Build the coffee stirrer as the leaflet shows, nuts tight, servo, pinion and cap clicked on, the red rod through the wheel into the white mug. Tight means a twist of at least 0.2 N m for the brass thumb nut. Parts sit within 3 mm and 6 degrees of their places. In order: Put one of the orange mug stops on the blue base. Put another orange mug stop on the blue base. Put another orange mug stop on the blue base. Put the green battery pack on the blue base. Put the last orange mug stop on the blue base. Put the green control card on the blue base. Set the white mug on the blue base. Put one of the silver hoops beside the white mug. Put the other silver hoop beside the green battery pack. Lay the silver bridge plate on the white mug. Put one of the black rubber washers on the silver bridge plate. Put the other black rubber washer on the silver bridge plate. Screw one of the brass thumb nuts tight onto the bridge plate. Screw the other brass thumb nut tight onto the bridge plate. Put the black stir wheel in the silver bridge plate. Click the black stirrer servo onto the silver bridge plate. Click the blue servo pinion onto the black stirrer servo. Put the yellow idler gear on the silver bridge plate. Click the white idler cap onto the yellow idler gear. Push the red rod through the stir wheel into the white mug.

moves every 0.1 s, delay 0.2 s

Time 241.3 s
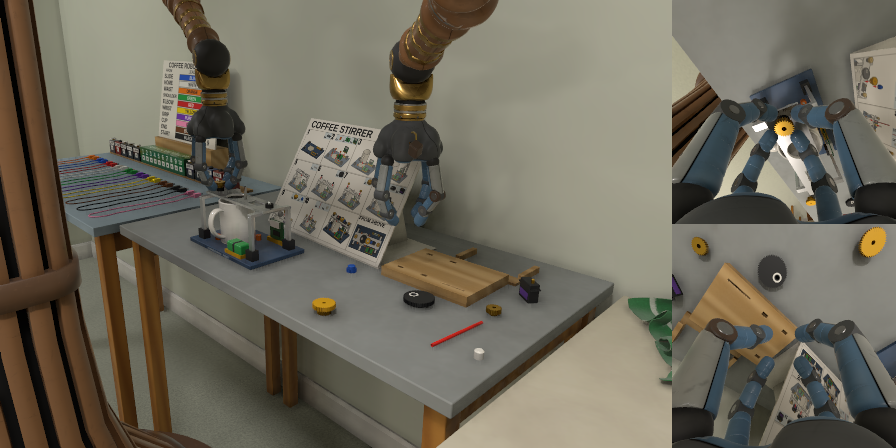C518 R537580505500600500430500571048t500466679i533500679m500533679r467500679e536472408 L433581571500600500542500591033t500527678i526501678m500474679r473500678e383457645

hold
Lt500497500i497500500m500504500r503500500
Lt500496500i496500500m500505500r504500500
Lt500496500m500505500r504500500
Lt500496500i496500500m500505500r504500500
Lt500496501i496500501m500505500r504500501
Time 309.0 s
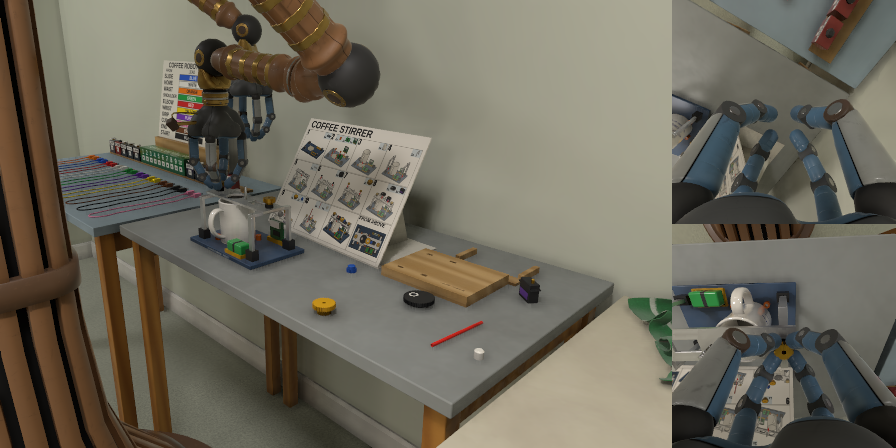C518 R433581570499600500506500600017t500482678i518499679m502518679r481501679e508515498 L440564648499600500453499588032t500526679i525500679m500474679r475500678e355433650

R500499499500510500500t500520487i470503479m496469479r529497480
R500499499501510500500t500523486i467504477m495466477r532496478
R500498499501510500500m494467477r532495478
R500498498500510500500t500522486i468506478r532494478
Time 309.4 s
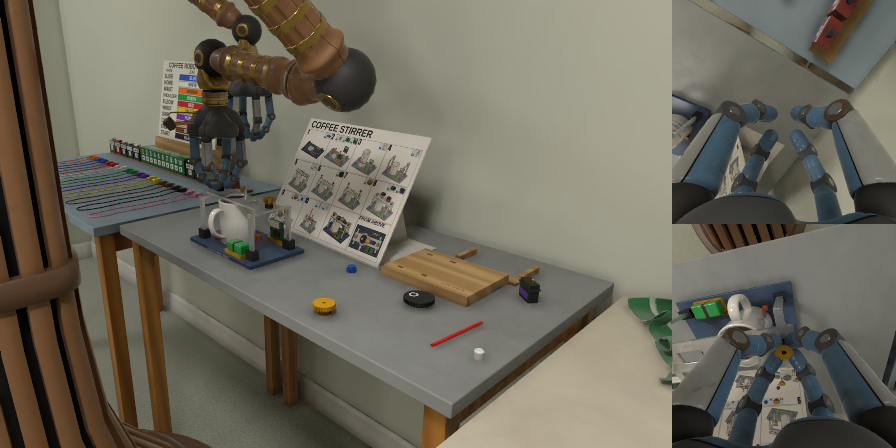C518 R433581570500600500520500598017t500482678i518497678m503518679r482503678e506517497 L439565648499600500453499588032t500526679i525500679m500474679r475500678e355433650

R500499498500510500500m493467478r533492478
R500499499500510500500i468508478m492467478
R500499499500510500500i469509478m491467478r533490478
R500499498500510500500
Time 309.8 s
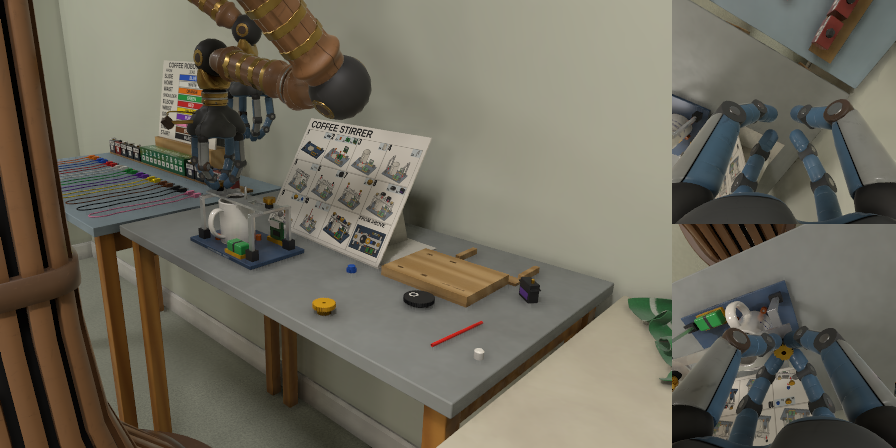C518 R433581570499600500535500594016t500482678i517496678m505518678r482505678e504520495 L439564648499600500453499588032t500526679i525500679m500474679r475500678e355433650

R500499498500508500500i469511478m489468478r533488477e498502499
R500499499501506500500
R500499499501505500500i469513478m487468478r533486477
R500499498500504500500
